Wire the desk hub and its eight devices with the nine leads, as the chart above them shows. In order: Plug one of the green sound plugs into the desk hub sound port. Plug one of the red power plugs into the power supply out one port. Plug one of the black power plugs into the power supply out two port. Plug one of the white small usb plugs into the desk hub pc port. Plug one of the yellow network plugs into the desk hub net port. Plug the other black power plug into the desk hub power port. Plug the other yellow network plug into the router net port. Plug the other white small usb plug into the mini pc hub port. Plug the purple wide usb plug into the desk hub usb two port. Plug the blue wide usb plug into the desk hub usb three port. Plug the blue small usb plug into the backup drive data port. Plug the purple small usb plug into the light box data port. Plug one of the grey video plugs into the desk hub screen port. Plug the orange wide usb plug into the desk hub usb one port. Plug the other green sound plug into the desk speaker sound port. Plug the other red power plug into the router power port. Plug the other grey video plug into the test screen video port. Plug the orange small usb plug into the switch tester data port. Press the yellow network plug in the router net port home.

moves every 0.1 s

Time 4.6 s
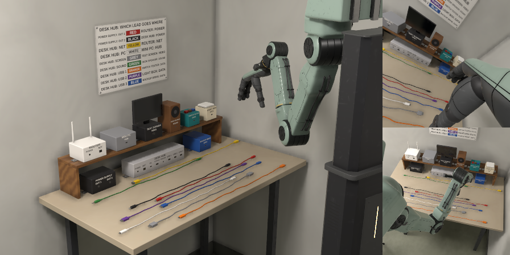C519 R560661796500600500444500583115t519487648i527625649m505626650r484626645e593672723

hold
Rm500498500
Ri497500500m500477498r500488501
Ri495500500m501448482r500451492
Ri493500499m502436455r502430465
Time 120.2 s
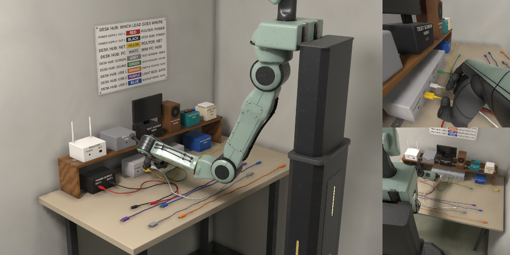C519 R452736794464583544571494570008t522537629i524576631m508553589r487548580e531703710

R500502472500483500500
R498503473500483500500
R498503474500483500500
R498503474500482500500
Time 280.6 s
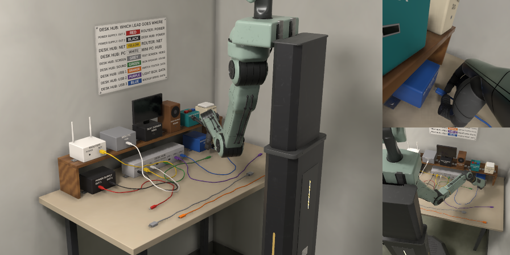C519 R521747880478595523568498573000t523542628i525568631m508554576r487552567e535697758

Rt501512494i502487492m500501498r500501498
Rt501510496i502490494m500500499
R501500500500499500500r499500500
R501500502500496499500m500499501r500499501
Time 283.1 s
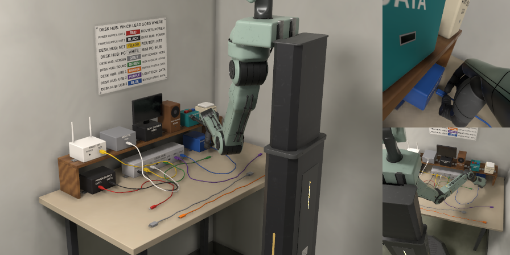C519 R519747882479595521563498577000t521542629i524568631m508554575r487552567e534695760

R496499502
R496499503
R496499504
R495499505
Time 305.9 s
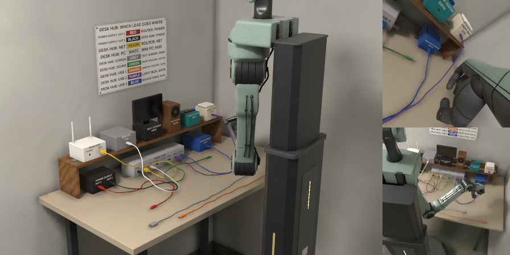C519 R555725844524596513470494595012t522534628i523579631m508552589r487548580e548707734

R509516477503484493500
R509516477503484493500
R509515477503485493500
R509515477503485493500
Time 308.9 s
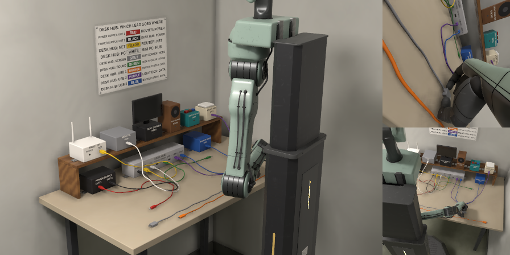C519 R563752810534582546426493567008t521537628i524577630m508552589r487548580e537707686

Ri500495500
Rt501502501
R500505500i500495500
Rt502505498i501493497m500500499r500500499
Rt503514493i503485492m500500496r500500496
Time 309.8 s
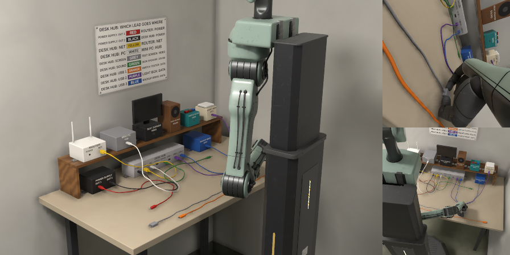C519 R563752809534582546426493567004t522539628i524573630m508552584r487549574e537707686

R500485501t503520490i504480489m500500496r500501497
R500485500t502516492i503484491m500500496r500501497
R500491500t501512494i502488494m500500496r500501497
R500497500t501509495i502490495m500500497r500501497
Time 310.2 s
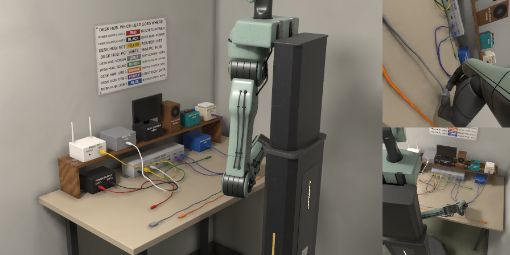C519 R563747809534582546426493567004t522539628i524573630m508552578r487550570e537707687

Rm500501497r500501497
Rt501509496r500501498
R498500500
R489497501500495500500
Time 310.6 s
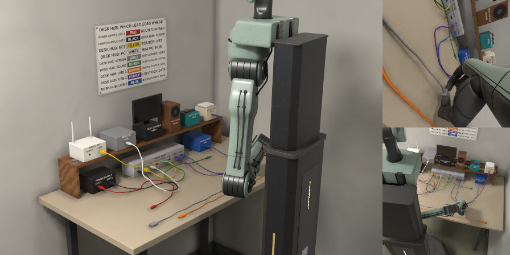C519 R562746810534582546426493567005t522539628i524573630m508553576r487551568e537707686

R479493501500490500500
R471490502500486500500t502510495m500501500r500501500
R466489502500484501500
R464489502500483501500t502513494i502487493
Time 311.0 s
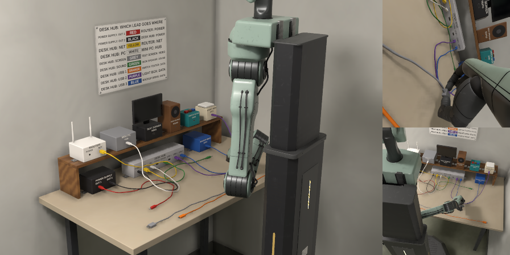C519 R550742811525582552414493551005t522539628i524573630m508554575r487552568e539707688

R463489502499482501500t502515493i503485492
R463488502499482501500t502517491i503483490
R463488503500482501500t503520490i504481489
R463489503500482501500t503522488i505479487
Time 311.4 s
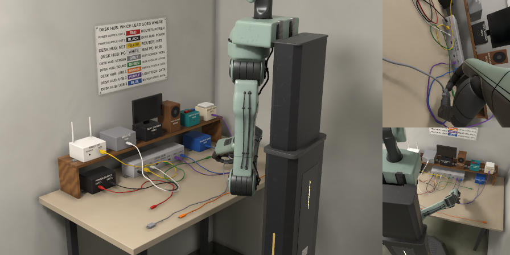C519 R533737812510582556404494527005t522539628i524573630m508554575r487552568e543709693

R463489502499482501500
R463490502499482501500
R463492503499482501500
R462493503499482501500
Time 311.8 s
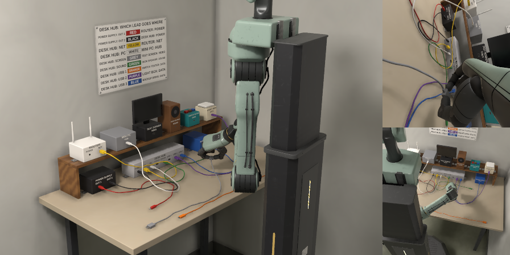C519 R516733812495582556400494500005t522539628i524573630m508554575r487552568e545710702

R462494504500482501500
R462496504500482501500
R462497504499482501500
R462498504499482501500
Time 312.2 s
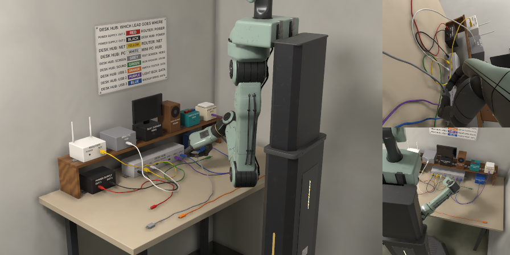C519 R498731814480583553404494473005t522539628i524573630m508554575r487552568e545710715

R462499504499482501500
R462500504499482501500
R462500505500482501500
R462501505500482500500
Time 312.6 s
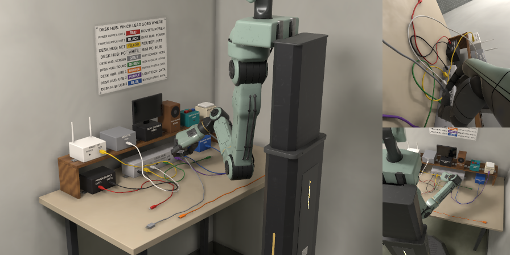C519 R481731815466583545415493449005t522539628i524573630m508554575r487552568e542708729

R463503504499482500500
R466509506499485501500
R470516507499488501500
R480522506500493500500
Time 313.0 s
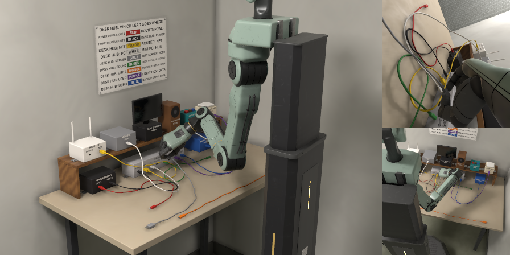C519 R467734817458583536427493432005t522539628i524573630m508554575r487552568e535704742

R489525505
R494524505
R496520504
R498512503
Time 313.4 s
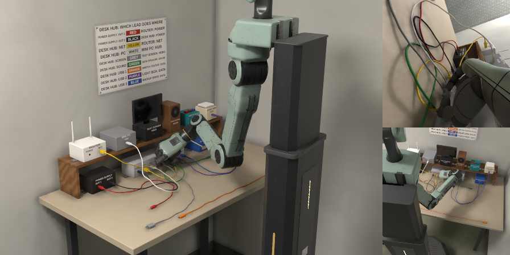C519 R461745819456583534430493429005t522539628i524573630m508554575r487552568e533703744

R499504501500500500500t503522489i505479488
Rt502518492i503482491m500500499r500501499
Rt502516493i503484492
R500501500t502519491i504482490r500500499
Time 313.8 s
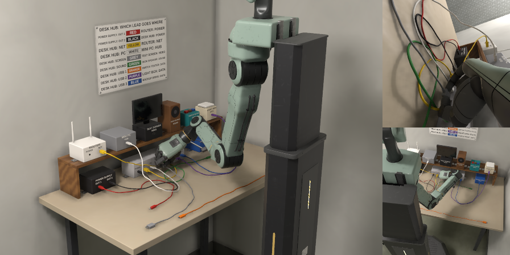C519 R461746820456583534430493429005t522539629i524572631m508554575r487553567e533703744

Rt503522489i505479488m500500501r500499500
R498501502500498501500t503524487i505477486
R495501504
R495501505500499500500
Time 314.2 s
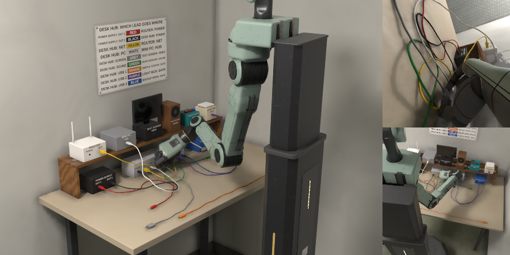C519 R460746820455583534431492428005t522539629i524572631m508554576r487552567e533702746

R496501504t503523488i504478487
R497501503t503519491i504482490m500500499
R496501504t503521489i504479488
R496502504500499500500t503523488i503477486
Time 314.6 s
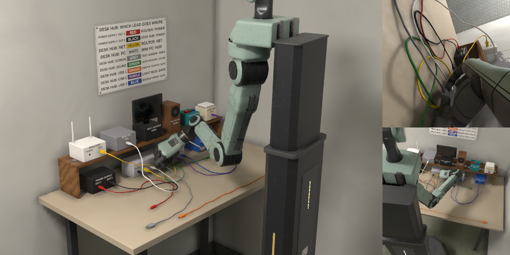C519 R459746821455583534431493428005t523539629i524572631m508554575r487552567e532702747

R496502505t503524487m500500501
R496503505i505476485
R496503505499498501500
R496503505
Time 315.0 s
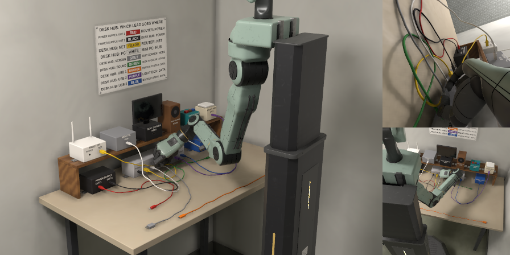C519 R458746822455583533432493427005t523539629i525572631m508554576r487552567e531701748

R495503505
R495503505500499500500
hold
hold
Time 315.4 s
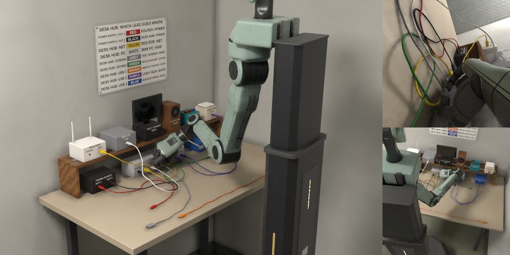C519 R458746822455583533433493426005t523539628i525572631m508554576r487552567e531700749

hold
R495503505500500501500
R495504506
R494504506
R494504507
R493504507
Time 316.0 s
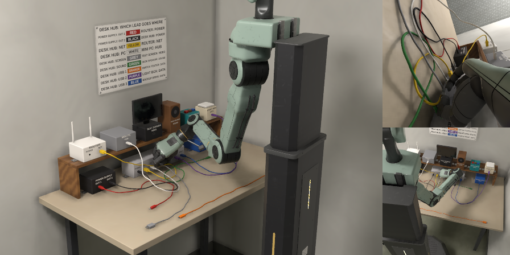C519 R458746823455583533433493426005t524539628i525572631m508554576r487552567e531700749

R492504508
hold
R493504507
hold
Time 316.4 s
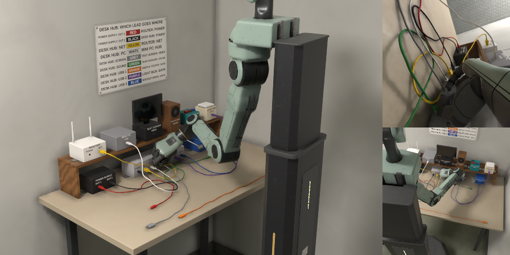C519 R457746823455583533433494426005t524539628i525572631m508554576r487552567e530700750

R494504506
hold
hold
R497504503t501522489i503479487m500499501r500500501
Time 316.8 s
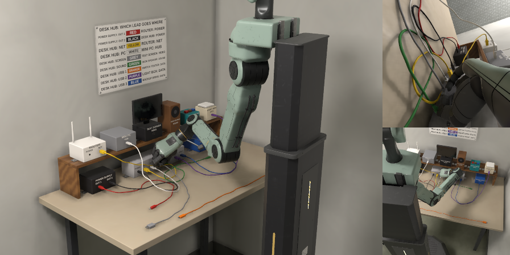C519 R457746823455583533433494426005t524539628i525572631m508554576r487552567e530700750

R500504501t500512494i501489493m500499506r500498506
Rt499500499i499501498m500500507r500500508
R500503500t499496500i499506499m500498510r500498510
R500495500t499495501i499506500m500499509r500498508
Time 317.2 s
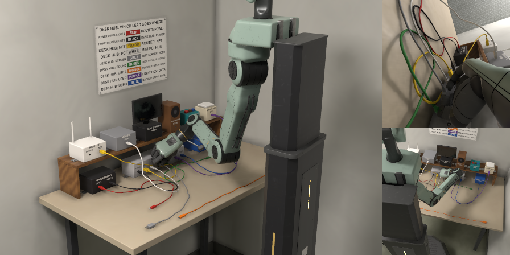C519 R457746823455583534433494426007t522537627i524576630m508552586r487550577e530700750

R500486499t500495502i499505501
R501482499t500497501i499501500
R502483499t500499500
R501490499t500501500i500499500
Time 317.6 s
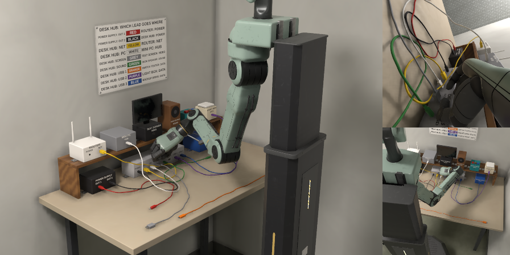C519 R457739823454583533433493426012t522534629i523579630m508552590r487548580e531700750

R500497500t500501500
hold
R500500500
R502499498
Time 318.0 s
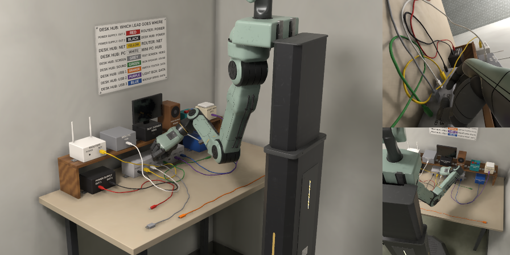C519 R457738823454583533433493426011t522534629i523578631m508552590r487548580e531700750

R512494492500501500500
R523491488500503500500
R536492492500507500500
R545496498500511500500
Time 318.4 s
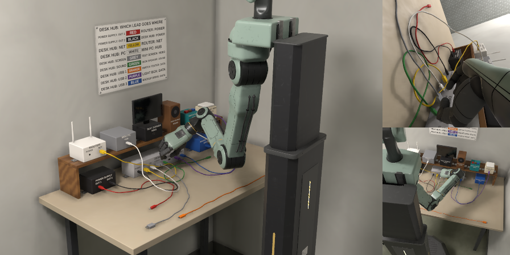C519 R467735819456583536429493430011t522535629i523578631m508552590r487548580e536703743

R549500503500514500500
R550503506500516500500
R550503508500516500500
R551503508500516500500
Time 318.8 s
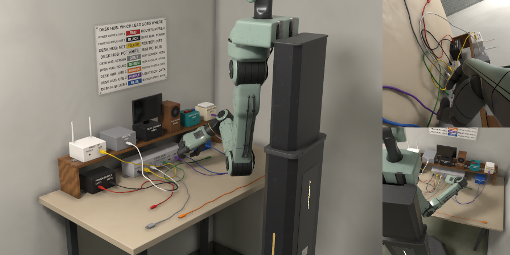C519 R493736823466582546414492450011t522535629i523578631m508552590r487548580e543707733

R551503508500516499500
R550503508500517499500
R550503508500517499500
R551503507501516499500
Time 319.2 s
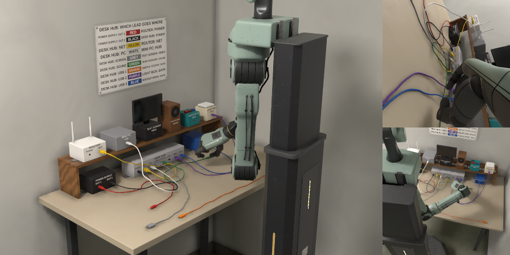C519 R516737826478582552404492473011t522535629i523578631m508552590r487548580e547708726

R551502508501516499500
R551503508500517499500
R550504508500517499500
R550504508500516499500
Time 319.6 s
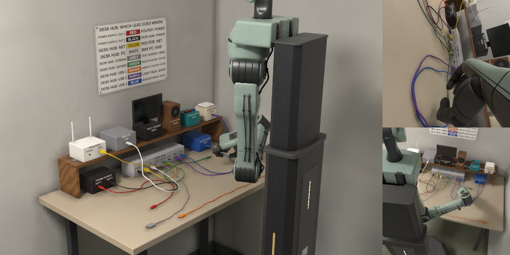C519 R539738830492582556400492497011t522535629i523578631m508552590r487548580e550709723

R551504508500516499500
R551504509501516499500
R551504509501517499500
R551504508500517499500
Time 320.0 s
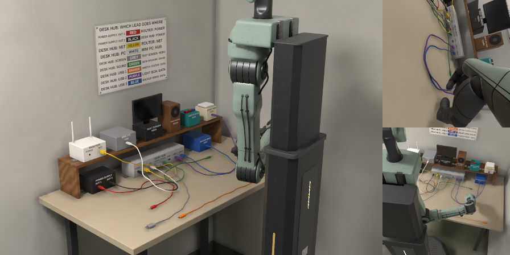C519 R559740833504582557402492518011t522535629i523578631m508552590r487548580e552709722

R551504508500516499500
R551504508500516499500
R551504508500517499500
R551504508500517499500
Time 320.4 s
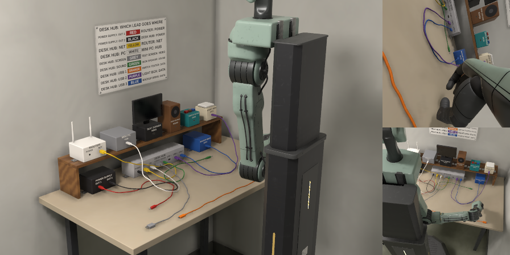C519 R585742837519582554411492544011t522535629i523578631m508552590r487548580e556708725

R551505508500517499500
R550505508500516499500
R542503507501513498500
R532502505501510499500
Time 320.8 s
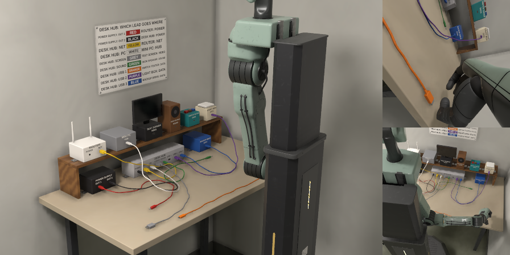C519 R603743839530582549421492560011t522535629i523578631m508552590r487548580e561707728

R518501503500506499500
hold
R500500500500501499500
hold
